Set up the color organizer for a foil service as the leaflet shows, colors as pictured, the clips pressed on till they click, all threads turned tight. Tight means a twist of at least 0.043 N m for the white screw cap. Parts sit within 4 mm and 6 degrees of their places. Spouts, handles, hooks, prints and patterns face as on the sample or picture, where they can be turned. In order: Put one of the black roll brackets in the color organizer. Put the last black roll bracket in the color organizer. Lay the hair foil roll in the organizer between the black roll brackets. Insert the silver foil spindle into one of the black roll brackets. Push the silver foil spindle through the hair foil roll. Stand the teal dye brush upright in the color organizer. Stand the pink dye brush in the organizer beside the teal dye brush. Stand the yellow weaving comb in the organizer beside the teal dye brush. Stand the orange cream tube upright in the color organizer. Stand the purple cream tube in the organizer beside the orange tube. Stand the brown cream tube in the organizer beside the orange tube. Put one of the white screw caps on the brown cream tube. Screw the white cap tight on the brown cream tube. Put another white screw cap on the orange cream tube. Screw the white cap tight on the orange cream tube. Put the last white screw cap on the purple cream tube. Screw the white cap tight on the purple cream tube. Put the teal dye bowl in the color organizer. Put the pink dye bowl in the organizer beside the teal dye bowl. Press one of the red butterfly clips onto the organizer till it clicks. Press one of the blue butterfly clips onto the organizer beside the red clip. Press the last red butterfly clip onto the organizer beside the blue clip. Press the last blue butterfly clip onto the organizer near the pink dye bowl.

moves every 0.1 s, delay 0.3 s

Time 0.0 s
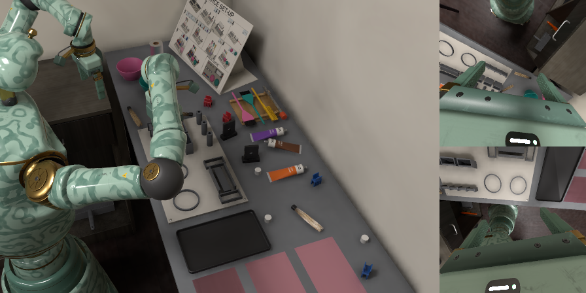C545 R466721479500600500561500420110e472688410 L405722532500600500440500580110e356672584

hold
R506502504500502499500
R517506511500504498500
R528511519501506497500
R536514525501508496460
R539517527501510495460 L499499500
R540519527502510494460
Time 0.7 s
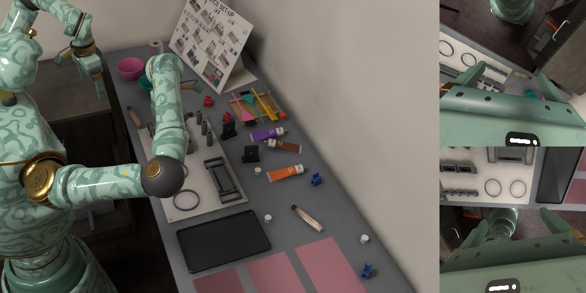C545 R471723482502600500557499418110e473688412 L405722532500600500440499580110e357672584

R541522527502510494465
R541524527502510494500
R540526527502509494500
R538527526502509495500
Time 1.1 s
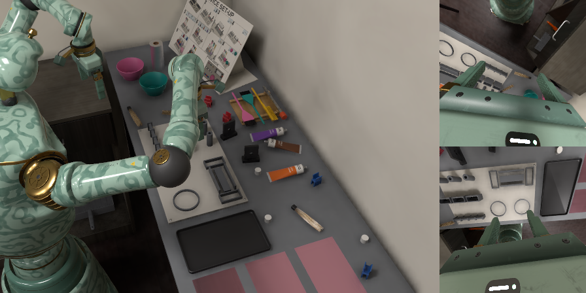C545 R487730493508600501546497411044e475690421 L405722532500600500440499580110e356672584

R537529525503509495500
R536530525503508495500
R535532524503508495500
R534533524503508495500
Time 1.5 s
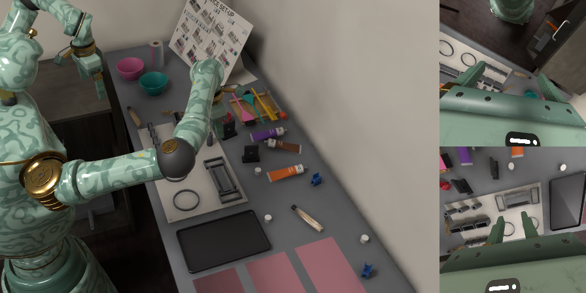C545 R503741505514599501533496406036e477695432 L405722532500600500440499580110e356672584

R534533523503508495500
R533533523503508495500
R530531520502507495500
R525526517502505496500
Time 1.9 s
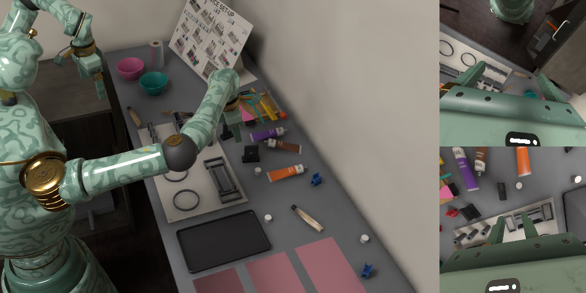C545 R517755515520598502522498402036e478703444 L405722532500600500440499580110e356672584

R516517511502503497500
R507507505
hold
hold
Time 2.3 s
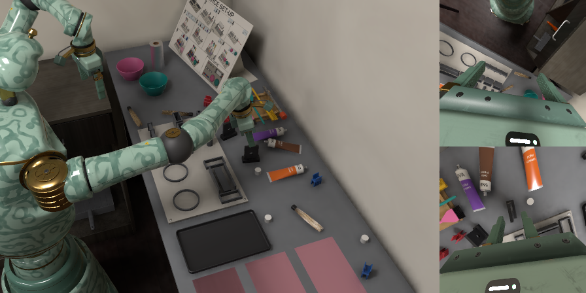C545 R529767522524597503513500401036e474712459 L405722532500600500440499580110e356672584

hold
hold
R499511502
R499523503
R499529502
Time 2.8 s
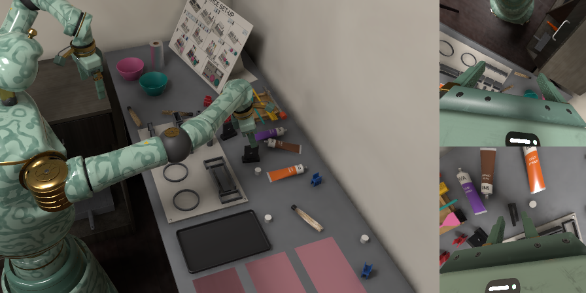C545 R530768523526597504512500401036e473714462 L405722532500600500440499580110e356672584

R500524500
R499514500
R499505500
hold
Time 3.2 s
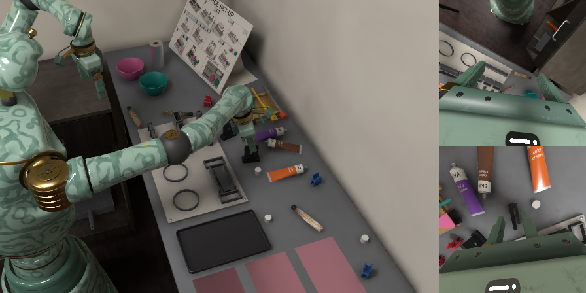C545 R530776524525597503512500401036e473718463 L405722532500600500440500580110e356672584

hold
R500499500500500500464
hold
hold
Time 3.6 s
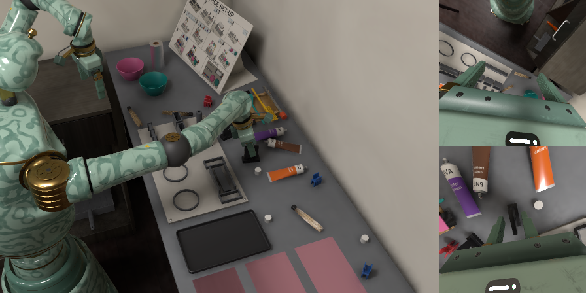C545 R530780524526597504512500401036e472720464 L405722532500600500440500580110e356672584

hold
R499499499
hold
hold
